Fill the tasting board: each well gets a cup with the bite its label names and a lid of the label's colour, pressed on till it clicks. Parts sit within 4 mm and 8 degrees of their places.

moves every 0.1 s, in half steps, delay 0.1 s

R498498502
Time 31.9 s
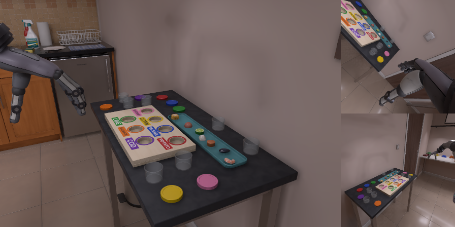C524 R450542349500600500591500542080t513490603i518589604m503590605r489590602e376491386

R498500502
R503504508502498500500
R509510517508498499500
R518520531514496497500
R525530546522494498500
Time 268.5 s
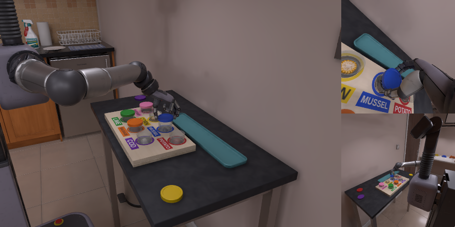C524 R496599472500600500599500514052t512506604i520571605m505571605r492536547e438547401

R496518501
R496522501
R496520501
hold
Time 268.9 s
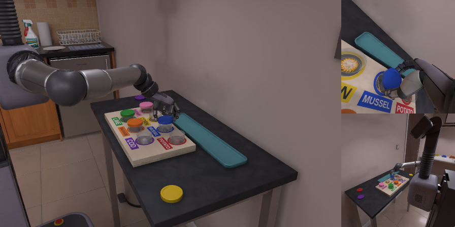C524 R495601472500600500599500514052t512506604i520571605m505571605r492536547e438547401

hold
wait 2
R498500502
R498504502
R500506502
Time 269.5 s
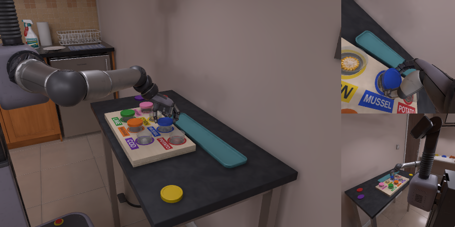C524 R495602472500600500599500514052t512506604i520571605m505571605r492536547e438547401

R500506502
hold
hold
hold
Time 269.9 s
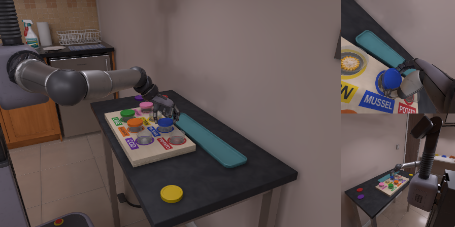C524 R495603472500600500599500514052t512506604i520571605m505571605r492536547e438547401

R498500500t501507500i499496500m500497500
R498498500t501500500i500500501m500499500
R498496500t500499500i500502500m500502500
R498494502t500497500i500503500m500503500
R498484502t499496500i500504500m500504500
R496476503t500501500i500496500m500495500r500498509
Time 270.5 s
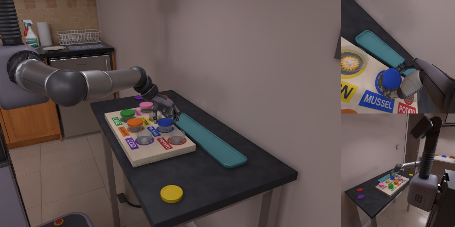C524 R495603472500600500599500514058t512503604i520574605m505574606r492536547e438547401

R496476503t500501500i500489500m500488500
R496482503t501501500m500488500
R498490502m500494500r500500502
R498496502t500501500
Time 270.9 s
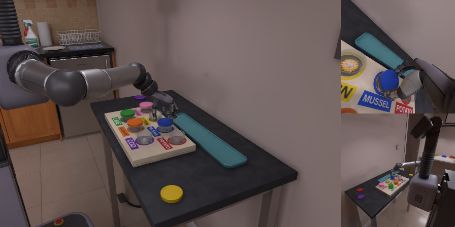C524 R495599472500600500599500514048t512503604i520565606m505563606r492534556e438547401

Rt500506500i500498499m500498499r500500499
R498502500t500504500i500497500m500498500r499500500
R498504500t500511500r499500500
Rt500503500i500499500m500499500r500500501
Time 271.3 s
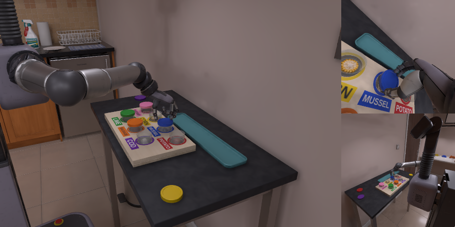C524 R495599472500600500599500514042t513507604i520563605m505561605r492534555e438547401

R500504502t500507500i500496500m500497499r501500499
Rt500505500i500499500m500500499r501500500
R500504502t500505500m500501500
Ri500500499m500500501
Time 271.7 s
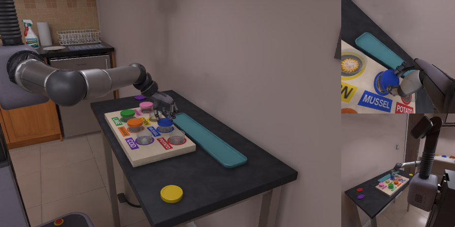C524 R495600472500600500599500514032t513515605i520560605m505560605r492534555e438547401

Rt500502500i500501500m500501501
R498500500
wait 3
R498508502
R498516502
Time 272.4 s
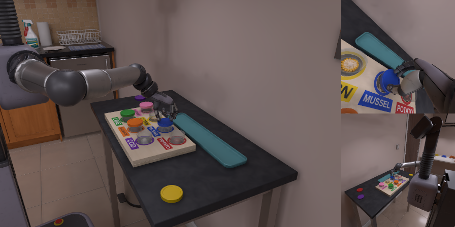C524 R495600472500600500599500514031t513517605i520561605m505561606r492534555e438547401

R498522500m500500499
R498526500
R500528500t500501500
R500528500
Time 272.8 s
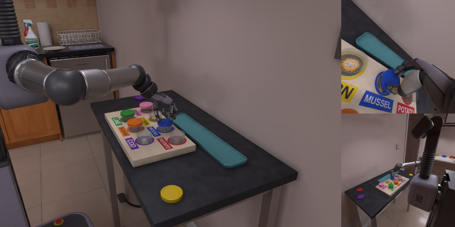C524 R495601472501600501599499514030t513518604i520561605m505561605r492534555e438547401

Rm500500501
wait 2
R500512500i500499500
R500496498t500495500i500505500m500506500
R502484487498502500500t500485501i500515500m500516500
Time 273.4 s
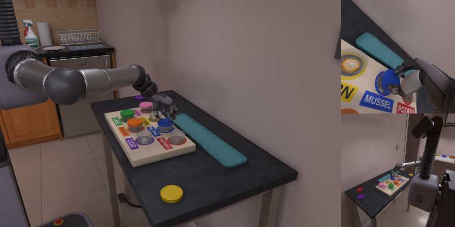C524 R495601472501600501599499514030t512518604i520561605m505561605r492534555e438547401

R502476469498506500500t500478500i500522500m500523500
R504476434500514500500i500518499m500516500
R504482400500520500500t500494499i500505499m500504499
R505492373500524500500t500501500i500497500m500498500
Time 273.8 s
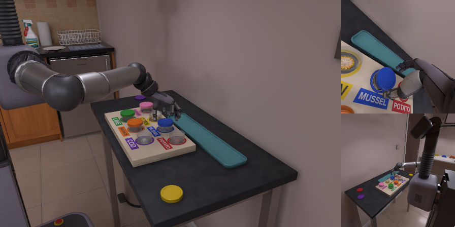C524 R496599468500600500599500511069t512499605i520581605m505581605r492534555e435551399

R507498360500526500500m500497500
R506500357498528500500
R508502354498528500500
R508500354498528500500
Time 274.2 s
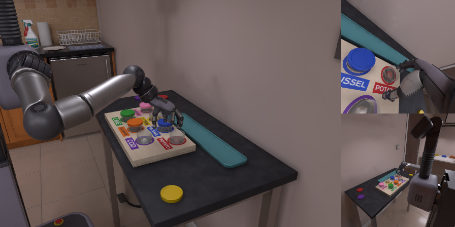C524 R497598447500600501600500498065t512500605i520578605m505579605r492534555e423568392

R508500354498528500500
R508500354498528500500
R508500354498528500500
R508502356498528500500
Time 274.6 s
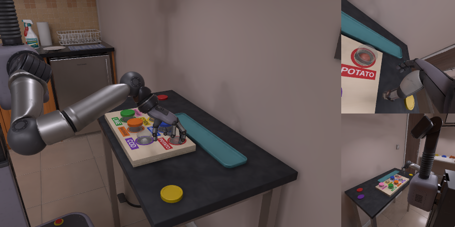C524 R498598424500600501598500482065t512500605i520578605m505578605r492534555e413575391

R508506356498528500500e475516498
R509522362498528500500e480516500
R507540373500528498500e482516501
R505558404500524500500e484516503
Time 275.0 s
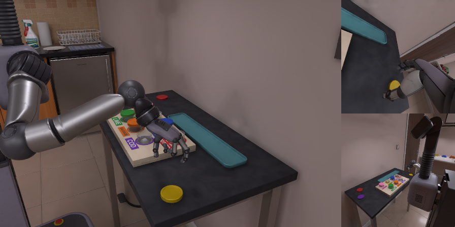C524 R500599401500600500595500468065t512500605i520578605m505578605r492534555e408578390

R502566436498520498500
R500556469
R500540488498508500500
R500520498
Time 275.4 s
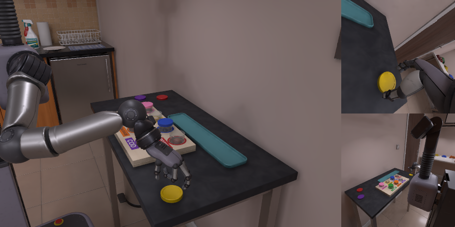C524 R501608388500600500590500457065t512500605i520578605m505578605r492534555e406580390

R500508502
hold
hold
hold
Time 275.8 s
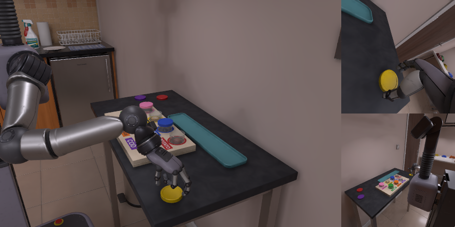C524 R501611387500600500589500455065t512500605i520578605m505578605r492534555e406581391

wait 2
R498502502
R498506502
R498510502
R500512502
R500514500
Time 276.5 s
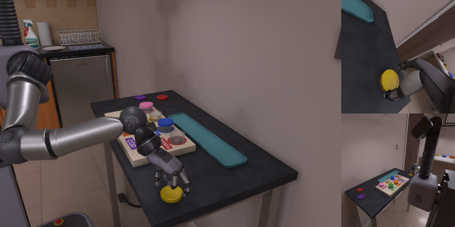C524 R501612387500600500589500455065t512500605i520578605m505578605r492534555e406581391

R500514500
R500514500t500504500i500495500m500495500
R498512502
R498508502t500504500i500495500m500495500
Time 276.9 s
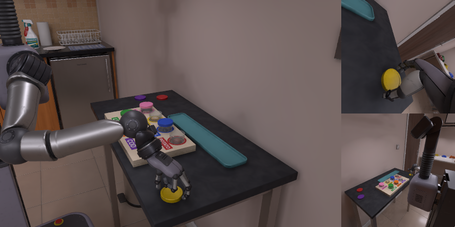C524 R501614387500600500589500455063t512501605i520577605m505577605r492534555e405581391

Rt500504500i500495500m500495500
Rt500504500i500495500m500495500
Rt500499500i500499500m500500501
Rt500505500i500499500m500499500
Rt501510500i500497500m500497500r500500498
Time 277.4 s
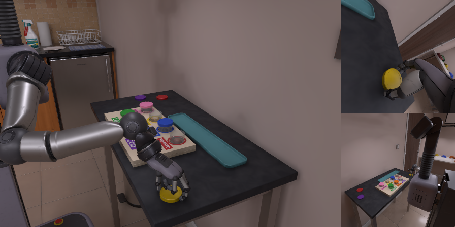C524 R501615387500600500589500455055t512503605i520571605m505572605r492534555e405581391

Rt501513500i499495500m500495499
Rr500500497
Rt500512499i499493500m500493499
R500502502r500500498
Rr500500498
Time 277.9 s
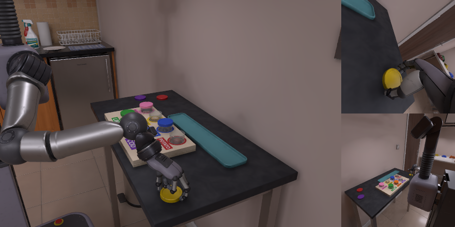C524 R501615387500600500589500455053t513506604i520571605m505572605r492534552e405582391

Rr500500498
R500498502
Rr500500498
hold
hold
Rr500501499
hold
hold
Rr499501499
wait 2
R499472504
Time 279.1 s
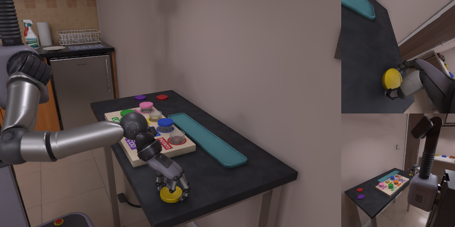C524 R501615387500600500589500455053t513506604i520571605m505571605r491535548e405581391

R498446511
R496416533500498498500
R491404563
R487414596
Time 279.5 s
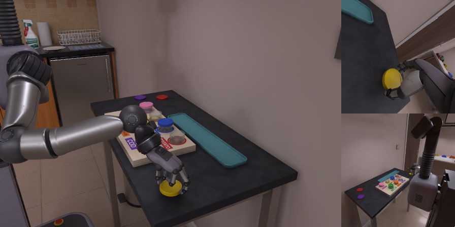C524 R501609389500600500589500455053t513506604i520571605m505571605r491536547e406580390

R481436619500500500500e527486501
R478460636e531486504
R478478644e538484505
R478488646
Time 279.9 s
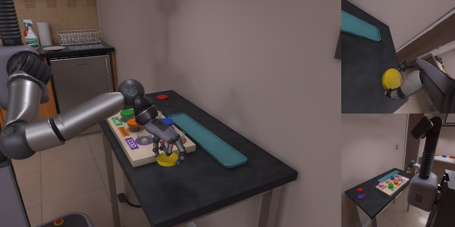C524 R499598402501600500590499456053t513506604i520571605m505571605r491536547e409577390

R477496649
R477498649
R477500649
R477498649
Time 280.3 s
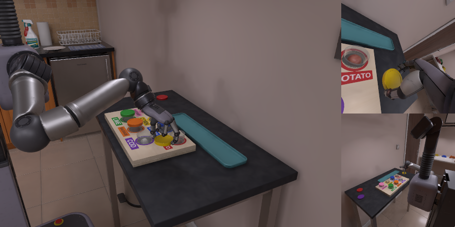C524 R495596428501600500590499456053t513506604i520571605m505571605r491536547e417572391

R476498647
R476498647
R478500644
R478500644
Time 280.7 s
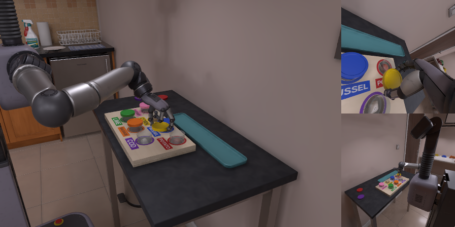C524 R492596452501600500590499456053t513506604i520571605m505571605r491536547e432556396

R476500647
R477500649
R474500647
R477502630
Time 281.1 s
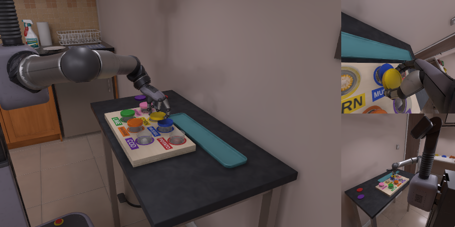C524 R489596471500600499590499456053t513506604i520571605m505571605r491536547e447534414

R479504608
R486508570
R492510536
R496508513
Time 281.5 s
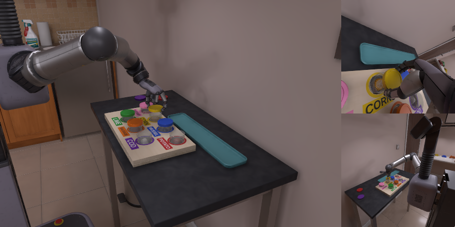C524 R485597493500600500590500456053t513506604i520571605m505571605r491536547e453526433

hold
hold
R498500502
hold
hold
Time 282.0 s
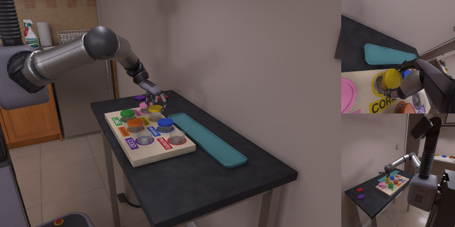C524 R485598494500600500590500456053t513506604i520571605m505571605r491536547e453526435

hold
hold
hold
R496498501
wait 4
R496502501
R496506503
R494510503
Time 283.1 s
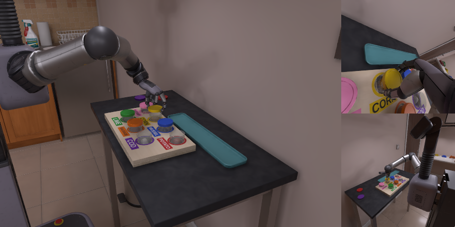C524 R485599494500600500590500456053t513506604i520571605m505571605r491536547e453526435

R495512505
R494514503
R496514503
R498514500
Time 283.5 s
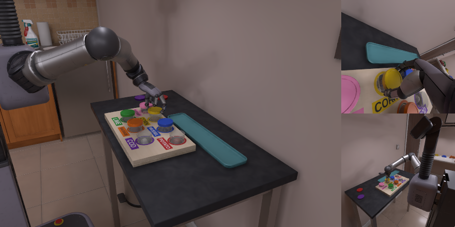C524 R484601495500600500590500456053t513506604i520571605m505571605r491536547e454527436

R498512500
hold
hold
hold
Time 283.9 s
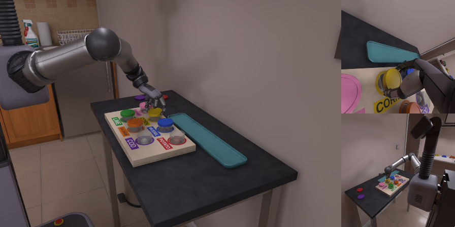C524 R484603494500600500590500456053t513506604i520571605m505571605r491536547e454528436

R498500502
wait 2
Rt500508500i500497500m500496500
R498496502t500501500i500499500m500499500
R498494500t500499500i500501500m500501500
